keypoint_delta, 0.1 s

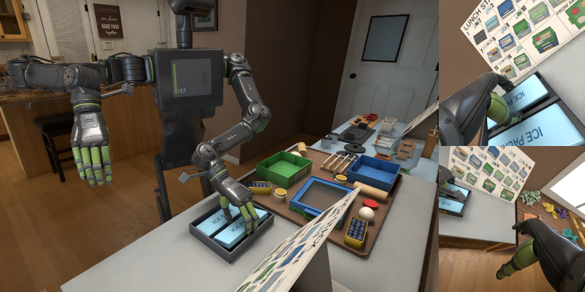R -286 291 533, -2 100 7, 40 7 -91, 96, tips 15 -12 123, 21 106 124, 4 106 125, -13 107 122, -28 104 102. L 60 473 527, 21 96 -17, -69 26 67, 52, tips 16 -13 124, 23 -79 125, 7 -79 125, -10 -43 56, -22 -42 51. Base. Camera 512, 0 40 92, 100 0 0

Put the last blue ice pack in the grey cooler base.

R500500500 L500501501496502503504499495t500504500i500496500m500496500r500500501l501501501
